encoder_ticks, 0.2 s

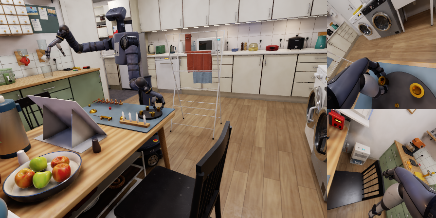R joints 85 19 -57 90 49 -103 55, 608 -59 1187, 0 0 -100, 100 0 0, 96, tips 15 -12 123, 21 106 124, 4 106 125, -13 107 122, -28 104 102. L joints 7 11 74 95 -42 -102 78, 101 644 799, 1 1 -100, 96 -29 1, 24, tips 14 -26 125, 24 -66 125, 6 -66 125, -10 -40 66, -21 -39 59. Torso joints 740. Base. Camera 718 1753 1270, -48 -80 -35, -84 53 -7
3014,2260,1400,3076,2609,873,2672,96,15,-12,123,21,106,124,4,106,125,-13,107,122,-28,104,102,2130,2173,2888,3125,1575,885,2940,24,14,-26,125,24,-66,125,6,-66,125,-10,-40,66,-21,-39,59,740,0,0,2048

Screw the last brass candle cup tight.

3014,2260,1401,3077,2610,872,2673,96,15,-12,123,21,106,124,4,106,125,-13,107,122,-28,104,102,2141,2183,2891,3109,1557,867,2959,21,15,-25,125,24,-60,125,6,-61,125,-10,-40,66,-21,-39,59,740,0,0,2048
